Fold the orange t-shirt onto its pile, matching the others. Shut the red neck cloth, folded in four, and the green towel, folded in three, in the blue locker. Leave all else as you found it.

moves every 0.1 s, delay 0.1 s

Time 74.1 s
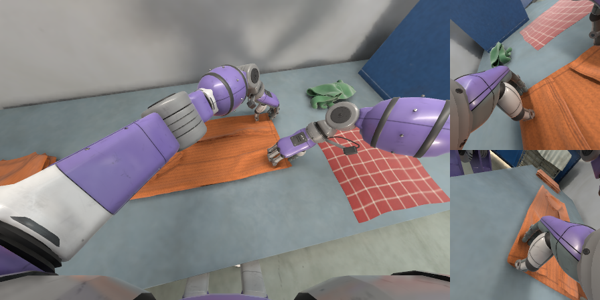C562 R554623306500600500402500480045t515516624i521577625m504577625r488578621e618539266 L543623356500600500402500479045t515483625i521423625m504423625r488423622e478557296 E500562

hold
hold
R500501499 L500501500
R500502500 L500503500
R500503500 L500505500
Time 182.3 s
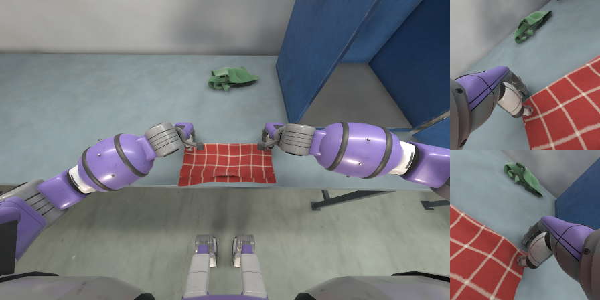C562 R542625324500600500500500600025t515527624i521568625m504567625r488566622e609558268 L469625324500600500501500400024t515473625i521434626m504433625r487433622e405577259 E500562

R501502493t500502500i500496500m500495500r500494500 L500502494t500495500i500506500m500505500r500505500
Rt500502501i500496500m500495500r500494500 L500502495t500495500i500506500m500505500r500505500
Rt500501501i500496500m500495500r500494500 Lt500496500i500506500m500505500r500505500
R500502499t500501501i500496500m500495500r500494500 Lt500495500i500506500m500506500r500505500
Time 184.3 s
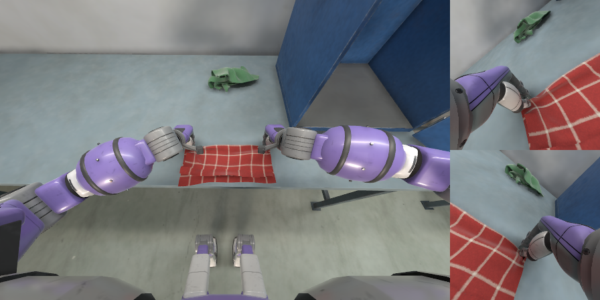C562 R542625322500600500500500600000t515542624i521551626m504549626r488547621e610558267 L469625322500600500501500400000t515461624i522449625m508449625r487453622e404577257 E500562

R502496498t506542474i497473486 L499495499
R502489496 L499487497
R501479496 L499478497
R499472497t506542474i497472485m502485492 L499473497499501500500
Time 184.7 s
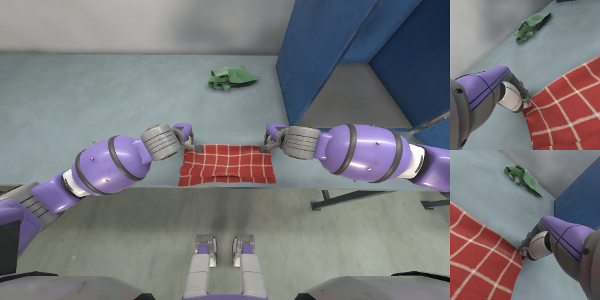C562 R542621321500600500500500600000t515542624i521551626m503549626r488547621e611557267 L469621321500600500501500400000t515461624i522449625m508449625r487453622e403577257 E500562

R498470497 L498469497
R497471497 L497470498
R496471499e501488507 L496471499
R495471500499500500500t506543474 L495470500499500501500
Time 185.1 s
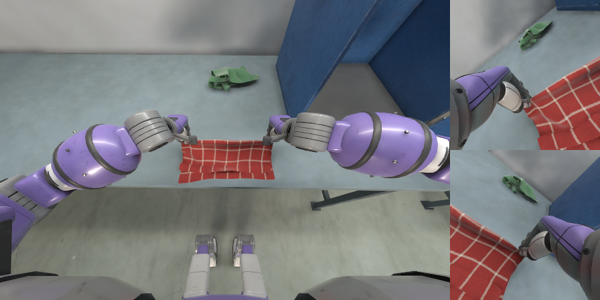C562 R541608320500600500500500600000t515542624i521551626m504548626r488547621e612553267 L468608320500600500500500400000t515461624i522449625m508449625r487453622e401573260 E500562

R493471501498500500500 L493470501498500500500e494486511
R490470502498500500500 L490471502498500500500e492484510
R487470503498500500500m502485491 L487471504498500500500
R486472504498500500500 L486472504498500500500
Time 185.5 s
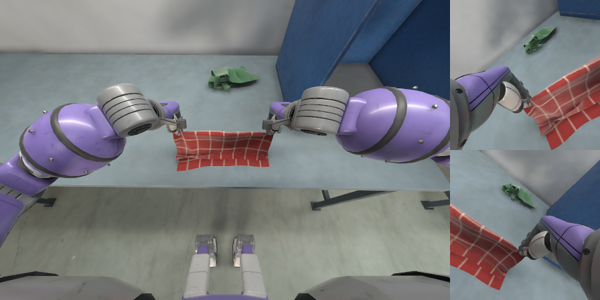C562 R538595320500600498500502600000t515543624i521551626m504548626r488547621e611549272 L464595320500600498500498400000t515461624i522449625m508449625r487453622e399567264 E500562

R485474505498500500500 L485473505498500500500
R484476505498500500500 L484475505498500500500
R482478506498500500500 L482478506497500500500
R480480506498500499500e479492523 L480480506
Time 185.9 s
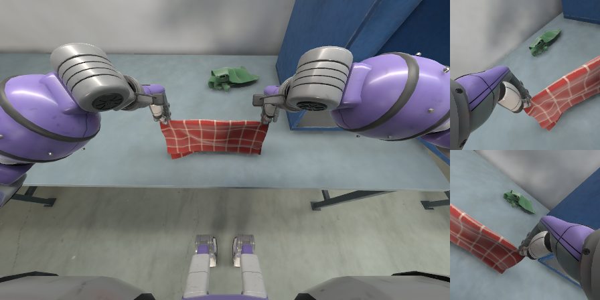C562 R531584322499600495500505600000t515543624i521552626m503548626r488547621e605546281 L457583322500600495500495400000t515461624i522449625m508449625r487453622e395561265 E500562

R477482507498501499500e476491524 L478482507498500500500
R475483508498500500500 L476483508498500500500
R480488507498500500500 L479489507498500500500
R485492505 L485492505
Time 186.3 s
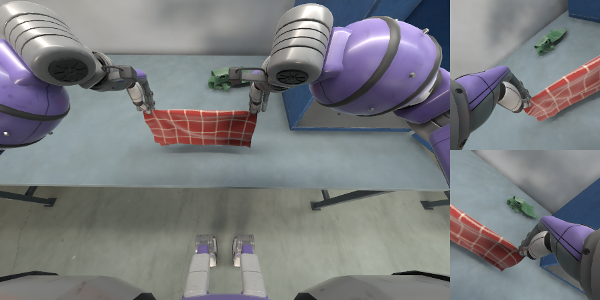C562 R521577325500600492500508600000t515543624i521552626m503548626r488547621e595544291 L448576326500600492500492400000t515461624i522449625m508449625r487453622e391554264 E500562

R492495503 L492495503
hold
R500500500
hold
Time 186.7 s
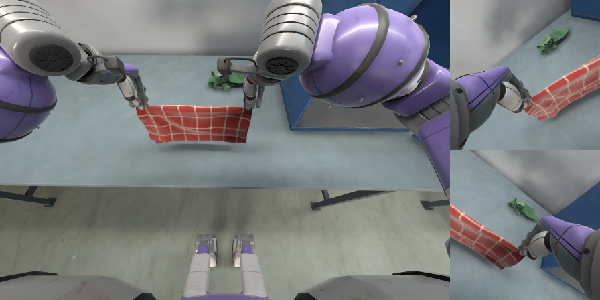C562 R518575326500600491500509600000t515543624i521552626m503548626r488547621e591543294 L444575327500600491500491400000t515461624i522449625m508449625r487453622e389552263 E500562

hold
hold
hold
hold
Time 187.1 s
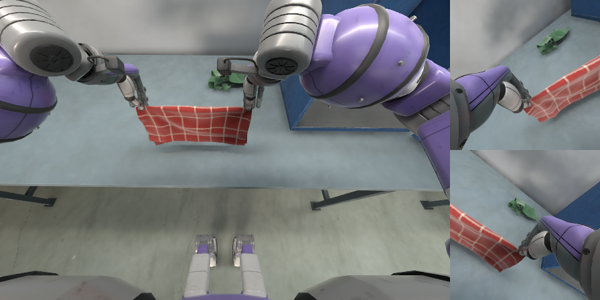C562 R518575326500600491500509600000t515543624i521552626m503548626r488547621e591543294 L444575327500600491500491400000t515461624i522449625m508449625r487453622e389552263 E500562

hold
hold
hold
hold
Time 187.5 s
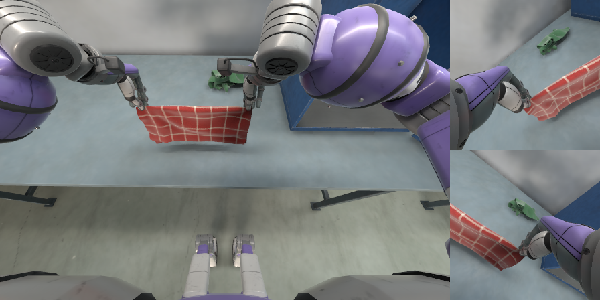C562 R518575326500600491500509600000t515543624i521552626m503548626r488547621e591543294 L444575327500600491500491400000t515461624i522449625m508449625r487453622e389552263 E500562

hold
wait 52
R499501494498500500500 L498501494498500500500
R497501487496500500500 L496501487496500500500
R494503482495500500500e497496504 L494503481495500500500
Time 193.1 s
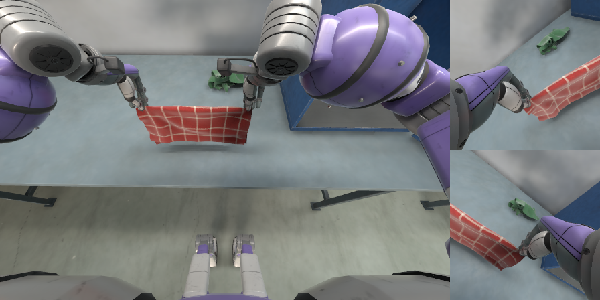C562 R518575325500600490500510600000t515543624i521552626m503548626r488547621e591543294 L444575325500600490500490400000t515461624i522449625m508449625r487453622e388552262 E500562

R492505479494500500500e497491505 L492506478494500500500
R492508481493500500500e496490505 L491508480493500500500
R492510484493500500500e496491505 L492510484492500500500
R492512489493500500500e494498504 L492513489492500500500
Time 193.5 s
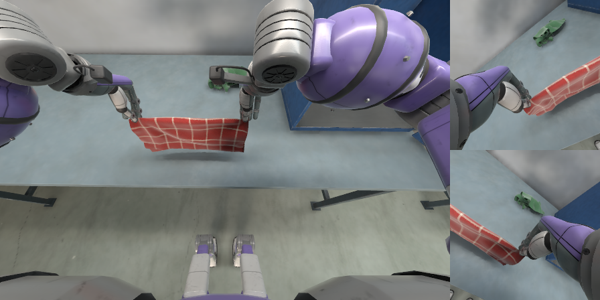C562 R515577317500598482500518598000t515543624i521552626m503548626r488547621e589540296 L441577317500598482500482402000t515461624i522449625m508449625r487453622e385549256 E500562

R492513492493500500500e493504503 L491514492493500501500
R492516496495500500500 L492515497496500501500
R493517501 L494517501
R496515508 L496516507
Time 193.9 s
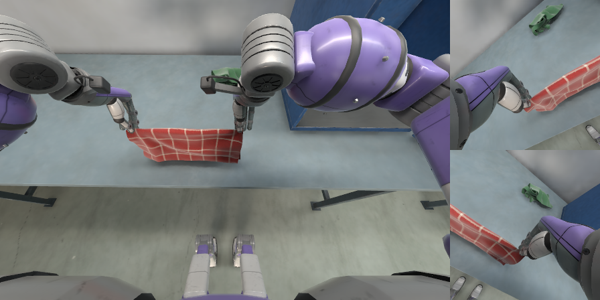C562 R512583313500596473500527596000t515544624i521552626m503548626r488547621e587541297 L438583313499596473500473404000t515461624i522449625m508449625r487453622e383548253 E500562

R499513514502500500500 L498513513501500500500
R500512519 L500511519502500500500
R501511521502500500500 L501510522503500500500
R501511520502500501500 L500511521
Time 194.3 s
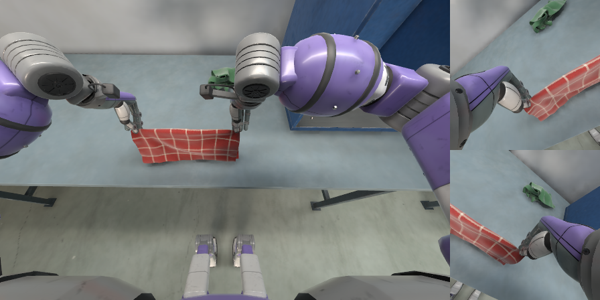C562 R510589318500597474500526597000t515544624i521552626m503548626r488547621e585544297 L436589318500596474500474404000t515461624i522449625m508449625r487453622e385551254 E500562

R500512518502500501500 L500513518502500500500
R500513517502500500500 L500514516
R500515516502500500500 L500515515502500500500
R500516515 L500515515
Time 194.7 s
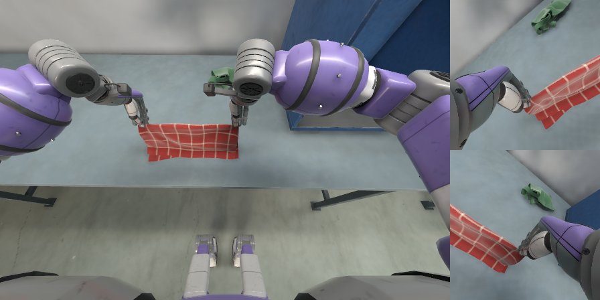C562 R510594326500597476500524597000t515543624i521552626m503548626r488547621e585546296 L437594326500597476500476403000t515461624i522449625m508449625r487453622e388556258 E500562

R501515515502500500500 L501515515
R501515515 L500515515502500500500
R500516515 L500516515
R499516515 L500516515
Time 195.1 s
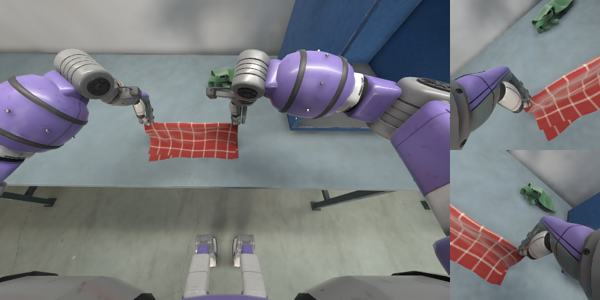C562 R511601333500598478499522598000t515543624i521552626m503548626r488547621e583549296 L437601333500598478500478402000t515461624i522449625m508449625r487453622e391560260 E500562

R500515515 L500515516499500500500
R500515515499500500500 L500515515
R500516515 L500516515499500500500
R500516515499501500500 L500516515
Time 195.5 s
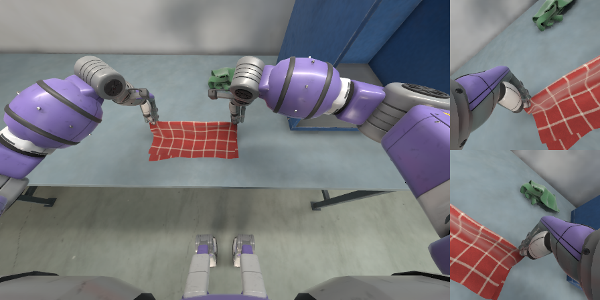C562 R510608340500597477499523597000t515543624i521552626m503548626r488547621e581551296 L437608340500597477500477403000t515461624i522449625m508449625r487453622e396563264 E500562

R500516515499501500500 L500516515499500500500
R500516516497500500500 L500516516498500500500
R501516516496500500500 L500516516496500500500
R500516515495500500500 L500516515495500500500
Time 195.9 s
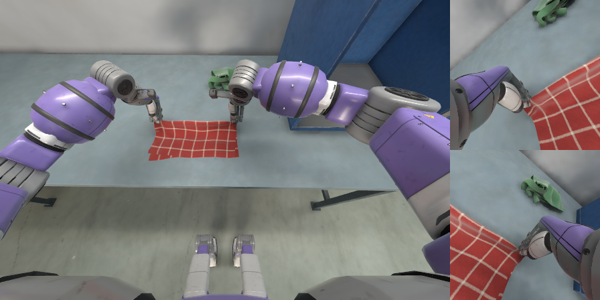C562 R511615346500597474500526597000t515544624i521552626m503548626r488547621e576554297 L436615346500597474500474403000t515461624i522449625m508449625r487453622e401566269 E500562

R500515514495500500500 L500515514495500500500
R500513512496500500500 L500513512496500500500
R500509509497500500500 L500510509497500501500
R500505505 L500505505498500501500
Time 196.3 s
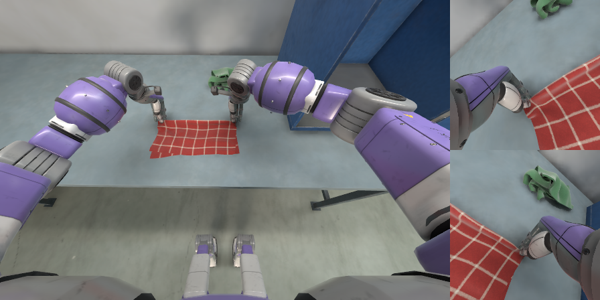C562 R510622352500594467500533594000t515544624i521552626m503548626r488547621e570555299 L436622352500594467500467406000t515461624i522449625m508449625r487453622e408567275 E500562

hold
hold
hold
hold
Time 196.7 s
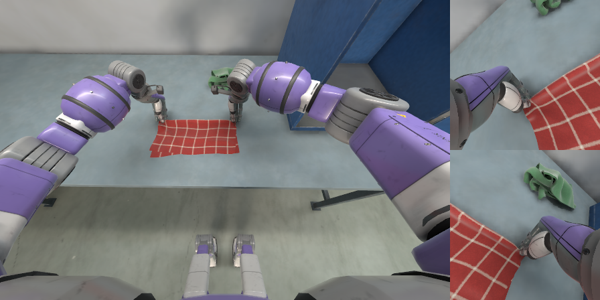C562 R510623353500594466500534594000t515544624i521552626m503548626r488547621e568556299 L436623353499594465500465406000t515461624i522449625m508449625r487453622e410567277 E500562

hold
R500500502503500500500t505537478i497475487m502489492r500502501 L500500502503500500500t506464480i497522489m497511494r500498500
R501500503506500500500t502516492i499492496m501503498r499512501 L500500503507500499500t503484492i499505496m497499498r499488501
R501500504510500500500t500488499i500512499m500518499r498525502 L500499505511500499500t501509500i500486501m496485500r498476502
R500500506513500500500t500478500i499519499m500521500r499525501 L500500506514499500500t500518501i500481500m496479501r500482500e489502486
